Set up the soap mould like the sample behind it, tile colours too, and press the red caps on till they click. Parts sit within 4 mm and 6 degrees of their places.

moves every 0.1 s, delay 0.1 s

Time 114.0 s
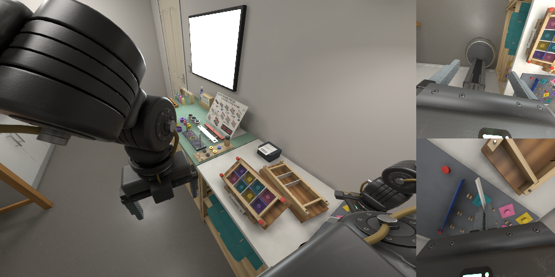C537 R637652316500600500515500599002e649537276 L478578291500600500592500540110e420487270

R476496558500478500500
R477498558500479500500
R477501558500479500500
R478504556500479500500
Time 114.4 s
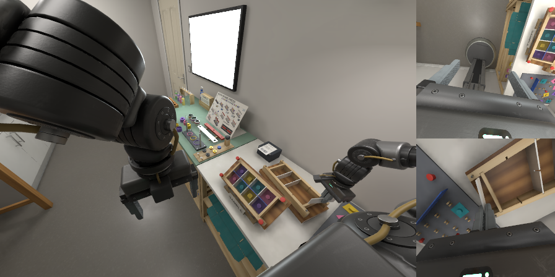C537 R627651341500600499482500598002e647548291 L478577291500600500592500540110e420486270

R481509545500482500500
R486512533501486500500
R493513517501492499500
R498510507
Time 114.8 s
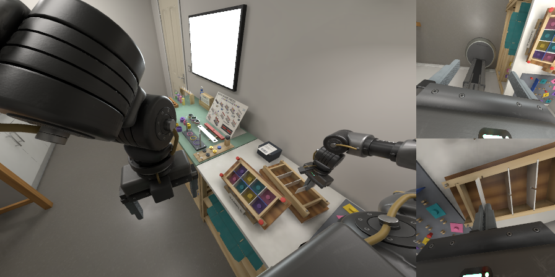C537 R622655353500600500467500594002e642557302 L478577291500600500592500540110e420486270

R500506500
hold
hold
hold
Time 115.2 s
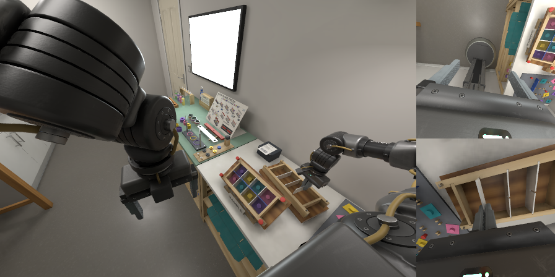C537 R622657353500600500466500594002e642558303 L478577291500600500592500540110e420487270

R500500500
R500501500
R500503500
R499504500
R499504500
R500504500
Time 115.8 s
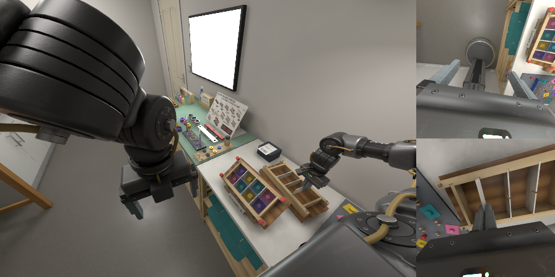C537 R622658353500600500466500594002e641558304 L478577291500600500592500540110e420487270

R500505500
R500506500
R500506500
R500506500
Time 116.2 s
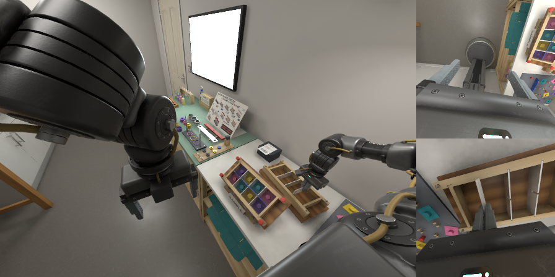C537 R622660353500600500466500594002e641559305 L478577291500600500592500540110e420487270

R500506499
R499506499
R500506500
R500505500
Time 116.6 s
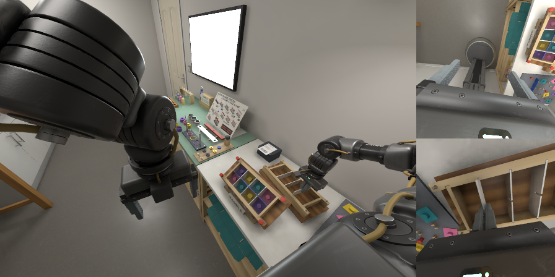C537 R622662353500600500466500594002e640560305 L478577291500600500592500540110e420487270

R500505500
R500506500
R500506500
R500506500
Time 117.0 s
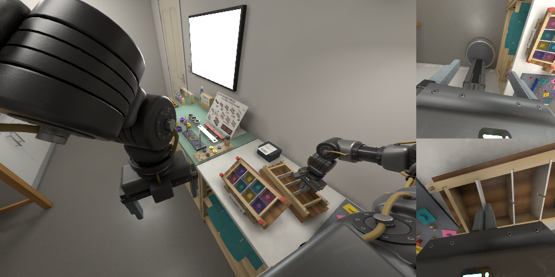C537 R622665353500600500466500594002e640561306 L478577291500600500592500540110e420487270

R499506499
R499506500
R500505500
R500505500
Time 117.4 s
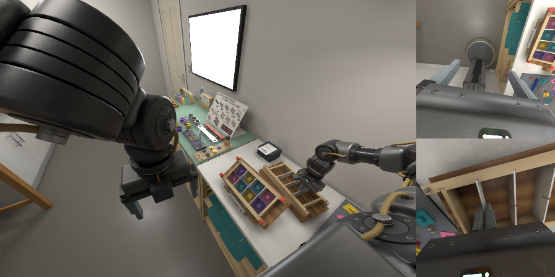C537 R622667353500600500466500594002e640562306 L478577291500600500592500540110e420487270

R500506500
R500506500
R500506500
hold
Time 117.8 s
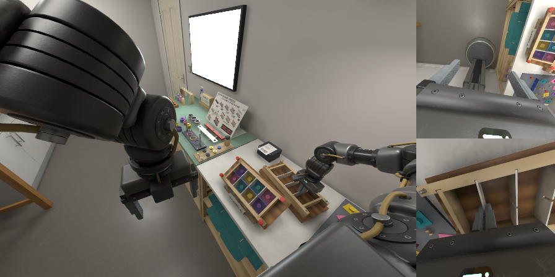C537 R622669353500600500466500594002e639563307 L478577291500600500592500540110e420487270

R500500500
hold
R500500500
hold
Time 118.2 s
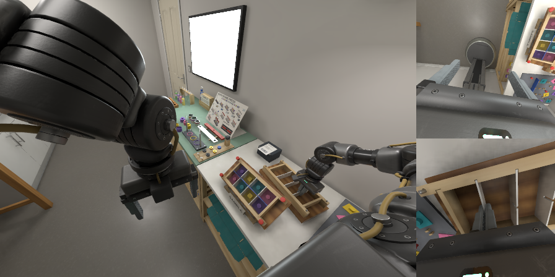C537 R622669353500600500466500594002e639563307 L478577291500600500592500540110e420487270

hold
hold
R500500500500500500512
hold
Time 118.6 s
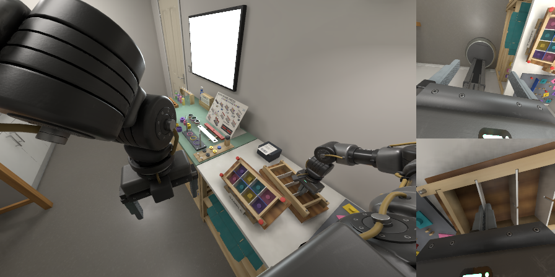C537 R622669353500600500466500594006e639563307 L478577291500600500592500540110e420487270

R500500500
hold
R499499499
R499495499
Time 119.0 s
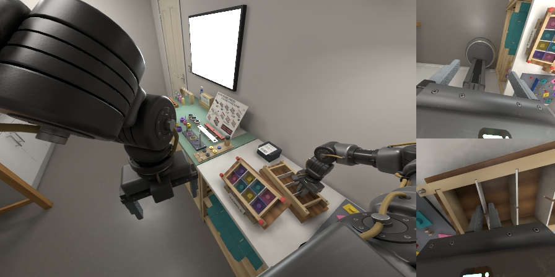C537 R622669353500600500466500594014e639563307 L478577291500600500592500540110e420487270

R500489500
R500481500
R501476498
R503475487500507500500
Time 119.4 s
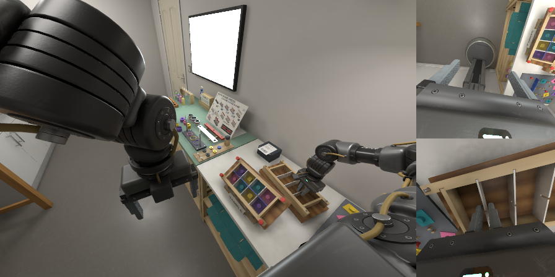C537 R622664353500600500466500594014e641560305 L478577291500600500592500540110e420487270

R507477471500515500500
R510484456500521500500
R512491448500523500504
R513497445500524501500
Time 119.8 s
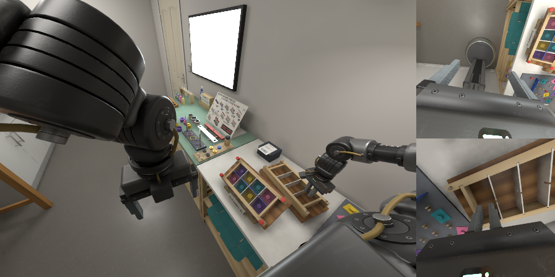C537 R625657341501600500485500599014e645550295 L478577291500600500592500540110e420487270

R513500444500524501500
R513502445499524501500e507475468
R513502445499524500500
R513502446500524500500
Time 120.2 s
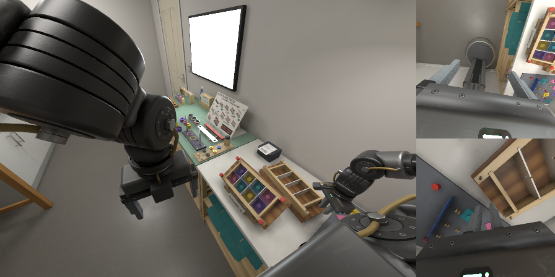C537 R631657318500600500521500598018e648539283 L478577291500600500592500540110e420486270

R513502445500524500500
R514502444500524500500
R513501445500524500500e501485471
R513502445500524500500e501487469
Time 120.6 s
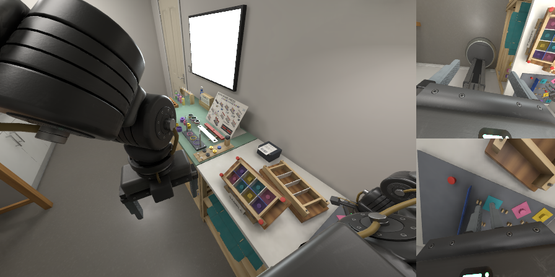C537 R635658300500600500547500588018e649532272 L478577291500600500592500540110e420486270

R512503445500524501500e501490468
R513505446500523500500e500494472
R513507448500522500500e500497473
R511511458500519500500e501504478
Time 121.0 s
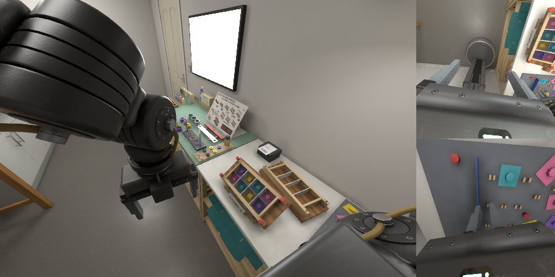C537 R640659279500600500572500569018e649529261 L478577291500600500592500540110e420487270

R508513469500515500500e503509483
R504513483499509500500
R501512493
R500508500
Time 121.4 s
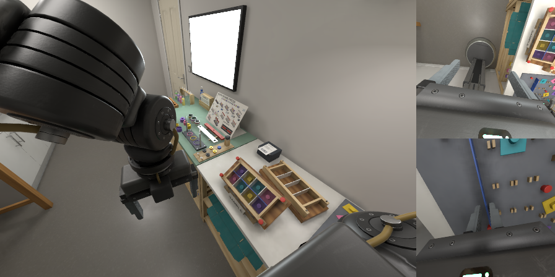C537 R643665268500600500584500555018e650534258 L478578291500600500591500540110e420487271

R500503501500500500500
hold
hold
hold
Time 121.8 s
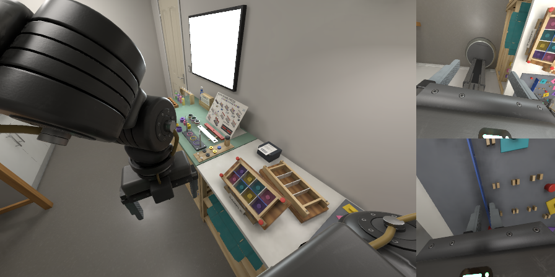C537 R643666268500600500584500555018e650534258 L478578291500600500592500540110e420487270

hold
R500508501
R499517500
R499523501
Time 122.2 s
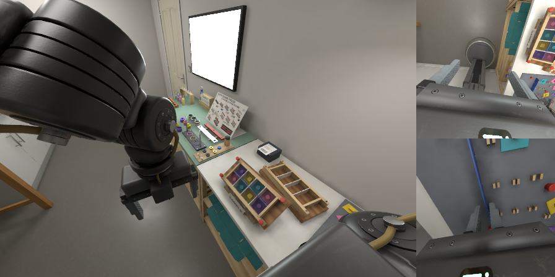C537 R643668268500600500584500555018e651537259 L478578291500600500592500540110e420487270

R500521500
R501514500
hold
hold
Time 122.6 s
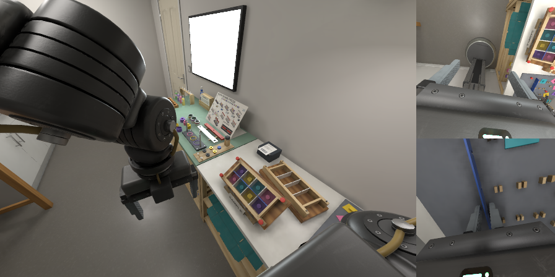C537 R643675268500600500584500555018e651543261 L478578291500600500592500540110e420487270

R499499500500500500482
hold
hold
hold
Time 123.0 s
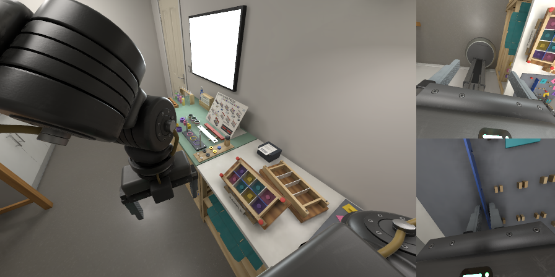C537 R643674268500600500584500555003e652543262 L478578291500600500592500540110e420487270

hold
hold
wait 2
R500495500
R500487501
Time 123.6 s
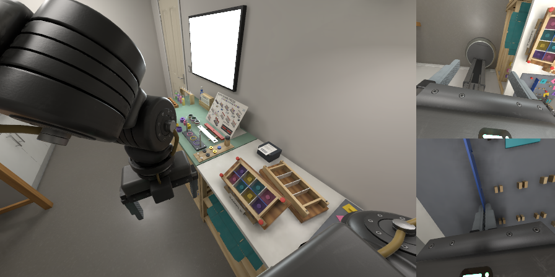C537 R643674268500600500584500555002e652542262 L478578291500600500592500540110e420487270

R498475507500501500500
R495467515500502500500
R492464529500503500500
R489467540500504500500
